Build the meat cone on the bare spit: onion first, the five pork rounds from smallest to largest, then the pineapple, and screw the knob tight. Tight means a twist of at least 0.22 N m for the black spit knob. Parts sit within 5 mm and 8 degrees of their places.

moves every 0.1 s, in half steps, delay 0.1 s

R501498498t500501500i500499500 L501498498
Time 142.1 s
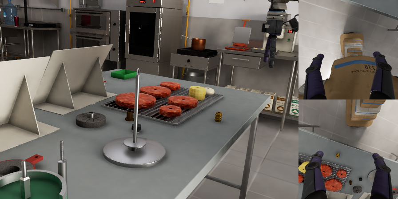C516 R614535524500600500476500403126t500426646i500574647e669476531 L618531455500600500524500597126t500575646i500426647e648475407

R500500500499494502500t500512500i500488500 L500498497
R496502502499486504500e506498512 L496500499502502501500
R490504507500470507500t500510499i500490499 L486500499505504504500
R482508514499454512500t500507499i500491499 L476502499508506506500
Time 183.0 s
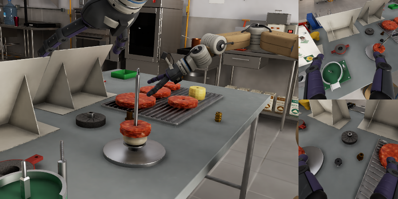C516 R503568525418557502502500600126t500398626i500601630e609515549 L473517389449561561577500563126t500575646i500426647e554486314

hold
hold
hold
B502498499
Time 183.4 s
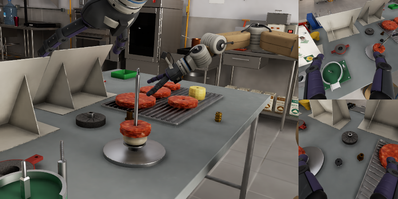C516 R503568524418557502502500600126t500398626i500601630e609515549 L473517389449561561577500563126t500575646i500426647e554486314

B508489496
R502500501 L502498501 B516478492
B523468488
B529460485
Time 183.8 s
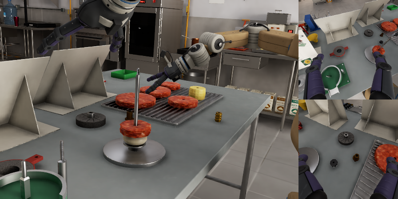C516 R501567533418557503504499600126t500398626i500601630e608515555 L469517398450560562578500562126t500575646i500426647e550486321

B533454483
B534452481
B534452481
B531457483
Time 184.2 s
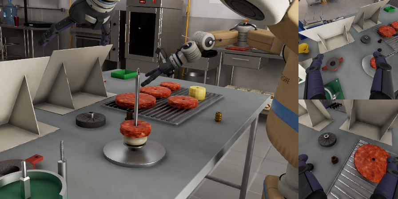C516 R498568563418557507509500600126t500398626i500601630e606515577 L459517430454561565582500558126t500575646i500426647e537486347

B526464487
B519473490
B511485494
hold
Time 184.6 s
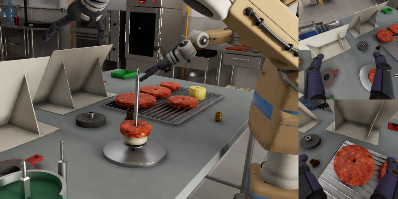C516 R497568585419557510512500599126t500398626i500601630e606515596 L453517453456561566584501555126t500575646i500426647e527486368

hold
hold
hold
hold
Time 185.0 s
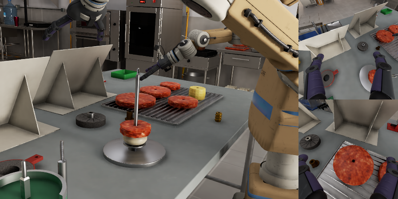C516 R497567584419557511513500599126t500398626i500601630e606515598 L453517453456561567584500555126t500575646i500426647e526486370

hold
hold
R504498511500502500500t500505504i500494503
R507502528500506500500t500512510i500487508
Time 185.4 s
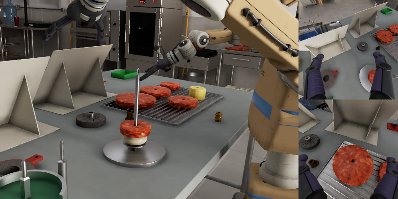C516 R497568585419557511513500599126t500399626i500600630e606515598 L453517453456561566584500555126t500575646i500426647e526486370

R512504551500512500500t500512510i500487509
R516506572500518500500t500512509i500488508
R519504587500520500500t500512508i500487508 L503498500
R523502595500522500500t500511507i500494504
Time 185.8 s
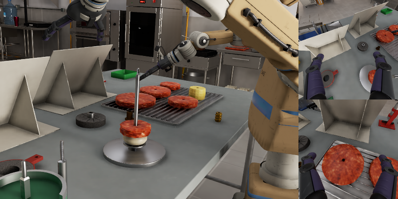C516 R500570598420558519523500597126t500413638i500585640e608516599 L453517453456561566584500555126t500575646i500426647e526486370

R527502593502522501500t500503502i500495503
R532502594502522501500t500501501i500497502
R535500594500522500500t500501501i500497502
R539500592500524500500t500503502
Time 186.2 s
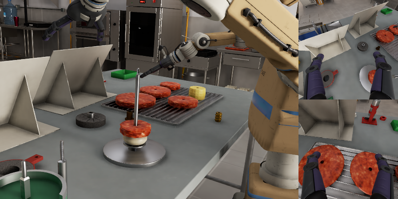C516 R506571620424557531538500592126t500420643i500579644e614518600 L453517453456561566584500555126t500575646i500426647e526486370

R541504591502524501500t500505502i500490504
R542504587502522501500t500501500i500499500
R545506586500522500500e503498502
R547508583500522500500
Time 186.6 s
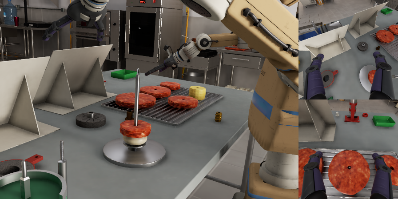C516 R515572641431557544553500585126t500423644i500574646e618519601 L453517453456561566584500555126t500575646i500426647e526486370

R551512581503522500500
R556516582501524498500
R557518578500522500500
R555522574502522501500
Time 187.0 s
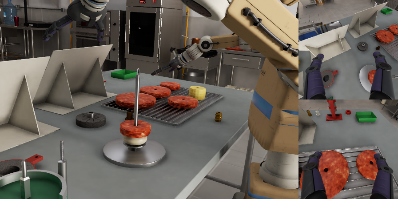C516 R526576660439558554567500575126t500422644i500577645e620520601 L453517453456561566584500555126t500575646i500426647e526486370

R552526567502522501500
R547528558500520500500
R534522538501514498500
R522514521503508500500
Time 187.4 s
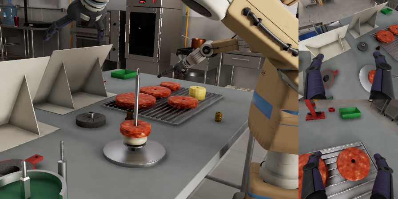C516 R536583674448558563577500564126t500422644i500577645e619523601 L453517454456561566584500555126t500575646i500426647e526486370

R511504508502504501500
hold
R502496497
hold
R502498497
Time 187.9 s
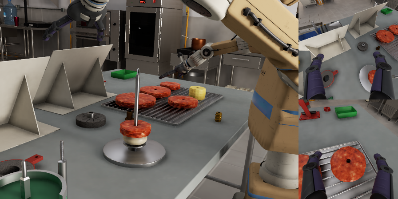C516 R538585677449557564579500562126t500422644i500577645e618525601 L453517453456561566584500555126t500575646i500426647e526486370

R502504497
R502510497
R501522498
R501534498
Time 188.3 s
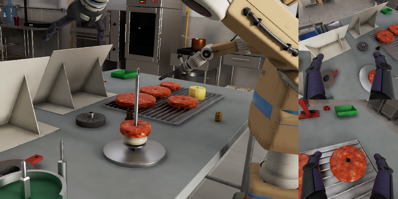C516 R539587677449557564579500562126t500422644i500577645e618525601 L453517453456561566584500555126t500575646i500426647e526486370

R502538497
R502534497501502498500
R502524497
R502514497500500500500
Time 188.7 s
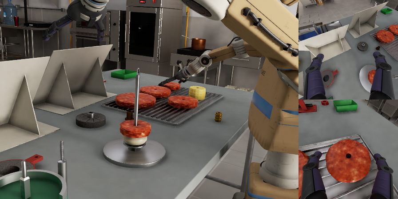C516 R539596677450558565579499561126t500422644i500577645e615529600 L453517454456561566584500555126t500575646i500426647e526486370

hold
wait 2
R502496497
Rt500506502i500496502
Rt500513502i500490502
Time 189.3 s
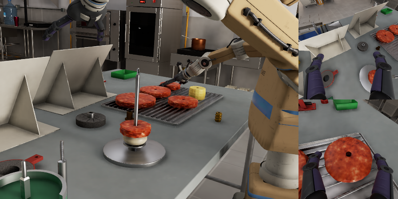C516 R539597677450557565579500562126t500423644i500577645e614531600 L453517453456561566584500555126t500575646i500426647e526486370

hold
Rt500511500i500487500
Rt500505501i500498501
Rt500509504i500482504
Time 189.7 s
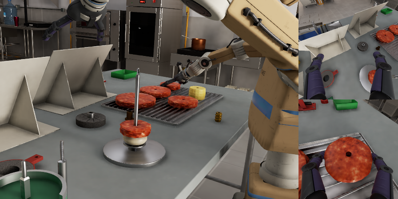C516 R539597677450558565579500562115t500435645i500566646e614531600 L453517453456561566584500555126t500575646i500426647e526486370

Rt500522505i500462504
Rt500532503i500447499
Rt500533502
Rt500535500i500448496
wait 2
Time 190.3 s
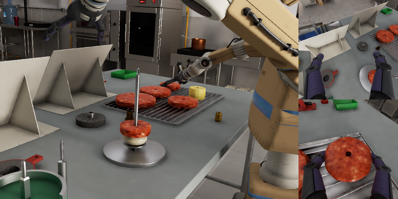C516 R539597677450557564579500562111t500436647i500564648e614531600 L453517453456561566584500555126t500575646i500426647e526486370

hold
R502484497
R501472496
R493452490500498500500
R484436478500494500500
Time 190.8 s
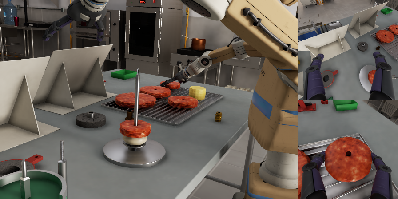C516 R539595677450558565579500562111t500436647i500564648e615529600 L453517454456561566584500555126t500575646i500426647e526486370

R472428464500490500500
R457430450500486500500
R446434439502482501500
R436438429500478500500
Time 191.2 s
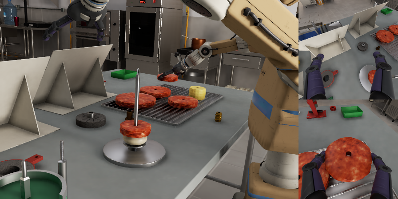C516 R532582670446558561574499567111t500436647i500564648e618523601 L453517453456561566584500555126t500575646i500426647e526486370

R434442428500478500500
R433444427499476502500
R434444425499476502500e466474492
R437444425500478500500
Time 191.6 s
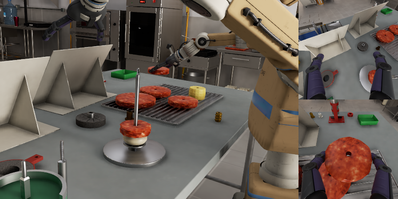C516 R518570654436558551562500578111t500436647i500564648e615519601 L453517453456561566584500555126t500575646i500426647e526486370

R443448422500478500500
R447450415500478500500
R452452411500478500500
R459456409500478500500
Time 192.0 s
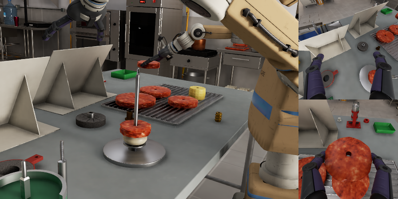C516 R504560637428558539548500588111t500436647i500564648e609513599 L453517453456561566584500555126t500575646i500426647e526486370

R461458403500476500500
R461458406499478502500
R461458403499478502500
R462458404500478500500
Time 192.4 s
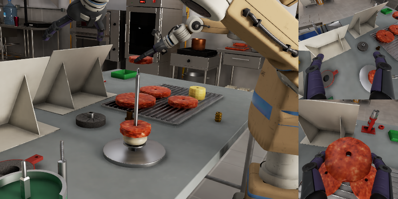C516 R494552617423558527532500595111t500436647i500564648e604509597 L453517453456561566584500555126t500575646i500426647e526486370

R462458401500476500500
R462460404500478500500
R462458404500478500500
R465460404500478500500e457472468
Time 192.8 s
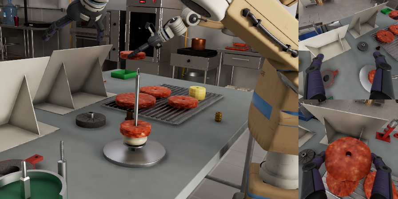C516 R485544596419558514516500599111t500436647i500564648e597505593 L453517453456561566584500555126t500575646i500426647e526486370

R472462401499478502500
R479464399499478502500
R489472394500476500500
R498476396500476500500
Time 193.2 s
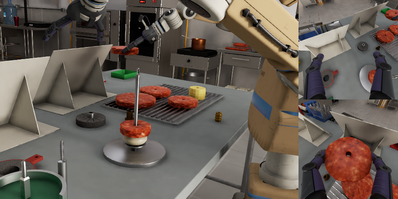C516 R478536574418558500500500600111t500436647i500564648e590500586 L453517453456561566584500555126t500575646i500426647e526486370

R503478392500478500500
R506480392500478500500
R506480389500476500500
R505480394499478502500
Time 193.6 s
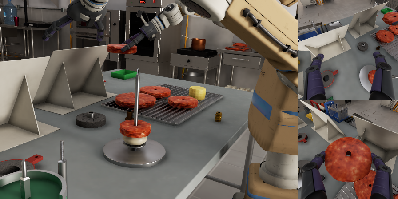C516 R478532550420558486483500598111t500436647i500564648e585496582 L453517453456561566584500555126t500575646i500426647e526486370

R508480393499478502500
R508480393500478500500
R508480393500478500500
R511482396500478500500
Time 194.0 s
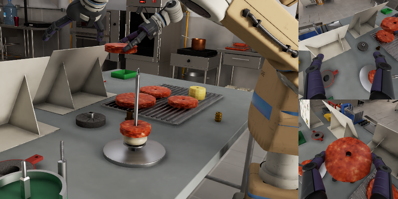C516 R479529526423558473466500594111t500436647i500564648e579494575 L453517453456561566584500555126t500575646i500426647e526486370

R518486396498476499500
R527488398497476500500
R537494398499478502500
R542496401500478500500
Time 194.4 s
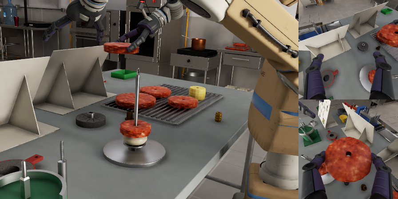C516 R482526502429558460451500587111t500436647i500564648e574491566 L453517453456561566584500555126t500575646i500426647e526486370

R545496401500476500500
R544498405500478500500
R541498413500480500500
R534496428499484502500
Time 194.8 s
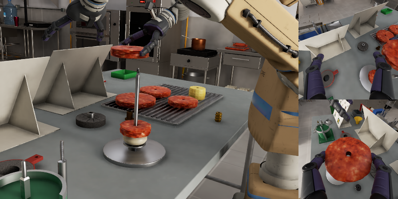C516 R491527480436558449437500578111t500436647i500564648e570490559 L453517453456561567584500555126t500575646i500426647e526486370

R524496451497488500500
R518498473498492499500
R510496490
hold
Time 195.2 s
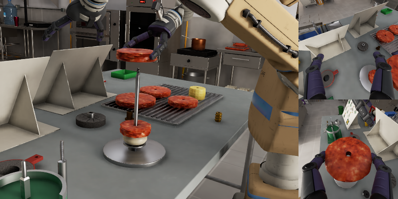C516 R496527468442558443430500572111t500436647i500564648e568490554 L453517453456561567584500555126t500575646i500426647e526486371

hold
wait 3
R504498505
R505498506
hold
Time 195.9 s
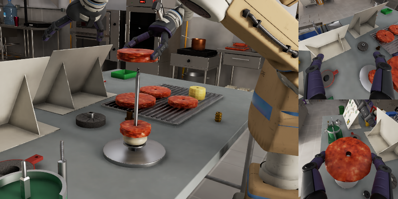C516 R496527468442558443430500571111t500436647i500564648e568490554 L453517453456561567584500555126t500575646i500426647e526486370

hold
hold
R506502502
R508508503
R506514502
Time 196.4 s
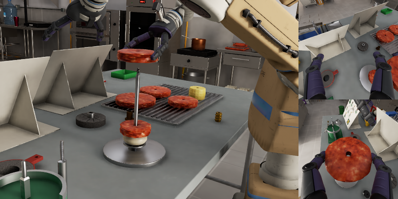C516 R496527468442558443430500571111t500436647i500564648e568490554 L453517453456561567584500555126t500575646i500426647e526486370

R504518501
R504524501
R505524504
R505524504t500533501i500446497
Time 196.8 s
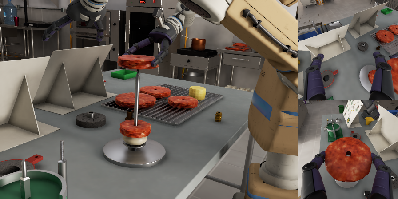C516 R497532468442558443430500571111t500436647i500564648e567493555 L453517453456561567584500555126t500575646i500426647e526486370

R504526501
R504534501
R503544502
R503558502e489534504
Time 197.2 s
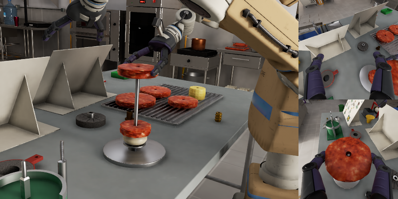C516 R497540468442558443430500571111t500436647i500564648e565497556 L453517453456561567584500555126t500575646i500426647e526486370

R504568501e489540504
R504572501
R503576502
R504574501
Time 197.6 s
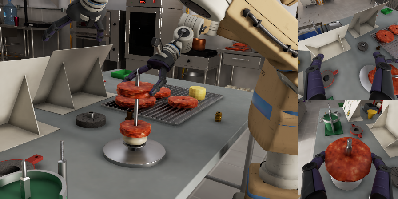C516 R497555468442558443430500572111t500436647i500564648e563506557 L453517453456561567584500555126t500575646i500426647e526486370

R504572501
R504568501
R503554502
R503536502
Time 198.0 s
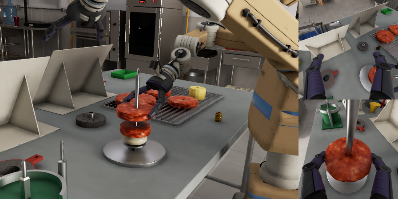C516 R497571468442558443430500571111t500436647i500564648e562517557 L453517453456561567584500555126t500575646i500426647e526486370

R503514502
hold
R503498502
hold
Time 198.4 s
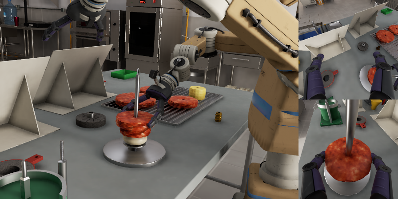C516 R497577468442558443430500571111t500436647i500564648e561521557 L453517453456561567584500555126t500575646i500426647e526486370

hold
Rt500525502i500459500
Rt500508501i500486502
Rt500499500i500501500
Rt500497500i500503500
Rt500496501i500505501
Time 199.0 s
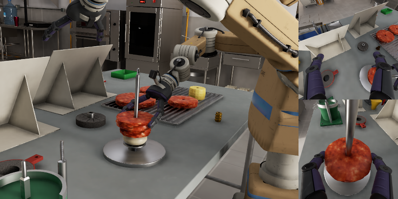C516 R497577468442558443430500571117t500433646i500567647e561521557 L453517453456561567584500555126t500575646i500426647e526486370

Rt500485496i500518494
Rt500478490i500521490
Rt500483491
Rt500491494i500508494
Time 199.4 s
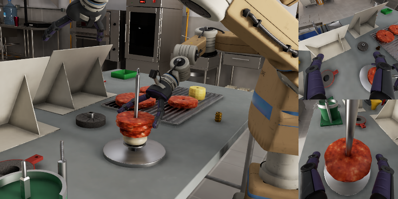C516 R497577468442558443430500571126t500413639i500586640e561521557 L453517453456561567584500555126t500575646i500426647e526486370

hold
hold
hold
R511488508
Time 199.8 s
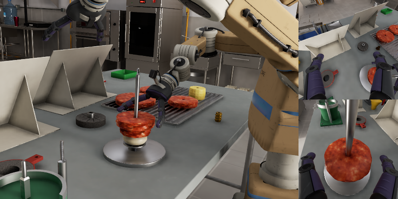C516 R497577468442558443430500571126t500410636i500589637e561521557 L453517453456561567584500555126t500575646i500426647e526486370

R521476518
R534458535500502500500
R542448554500504500500
R534458571500512500500
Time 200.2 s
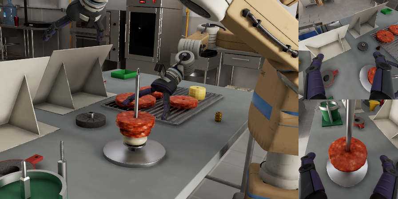C516 R502571474441558443431500572126t500410636i500589637e564518562 L453517453456561567584500555126t500575646i500426647e526486370

R519476584501522498500
R508492599501530498500
R502506607501534498500
R504512608501536498500e539494542
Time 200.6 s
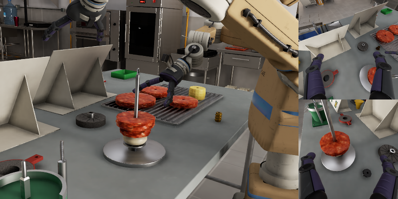C516 R505567494432558455445500583126t500410636i500589637e572513575 L453517453456561567584500555126t500575646i500426647e526486370

R508514606502536497500e538494536
R511512606502536497500e535500534
R512512607501538498500e536502532
R518512606501538498500e536500529
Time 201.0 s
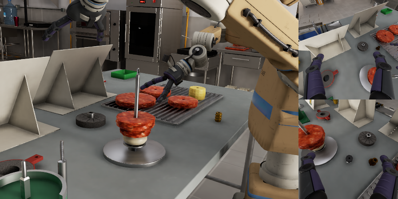C516 R506570518424560475469500595126t500410636i500589637e581512584 L453517453456561567584500555126t500575646i500426647e526486370

R526512605501538498500e535496526
R531510601501538498500e533494522
R539510602502538497500e534498521
R541508601502538497500e537498518
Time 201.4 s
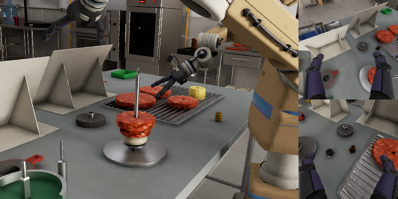C516 R512573541421561497497501600126t500410636i500589637e590512590 L453517453456561567584500555126t500575646i500426647e526486370

R540508600500538497500e534498518
R544510598500538497500e531496516
R550510593502538497500e526496509
R558512589502538497500e522496507
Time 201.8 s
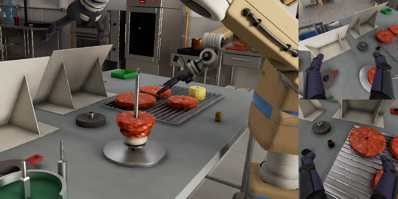C516 R521576563424562518524501597126t500410636i500589637e599511595 L453517453456561566584500555126t500575646i500426647e526486370

R563512585500538497500e521498508
R568514586500538497500e524496508
R569514585501538498500
R566518575502536497500
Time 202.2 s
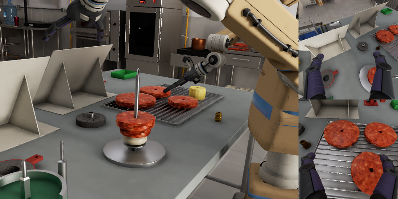C516 R535579583432563538550501587126t500410636i500589637e607511598 L453517453456561566584500555126t500575646i500426647e526486370

R562520567501534496500e503492500
R548518549500526497500e498488499
R531512528501516498500e494496498
R516506512501508498500e488504499
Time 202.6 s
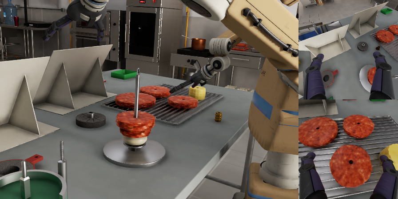C516 R547583595443564551567501574126t500410636i500589637e611510599 L453517453456561566584500555126t500575646i500426647e526486371

Re491502498
hold
hold
hold
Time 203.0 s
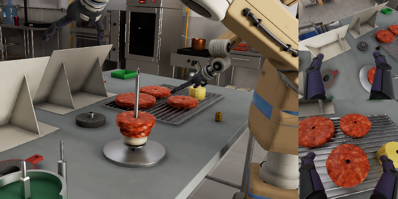C516 R548584597444564552569500573126t500410636i500589637e610511599 L453517453456561566584500555126t500575646i500426647e526486371

hold
R501496496
hold
hold
hold
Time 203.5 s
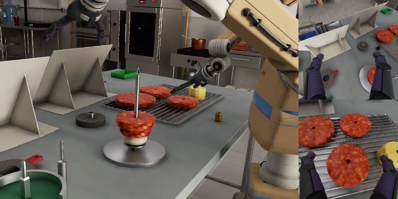C516 R548584596444565552569500573126t500410636i500589637e609511598 L453517453456561566584500555126t500575646i500426647e526486371

R502504497
R502514497
R501526498502502501500
R501534498
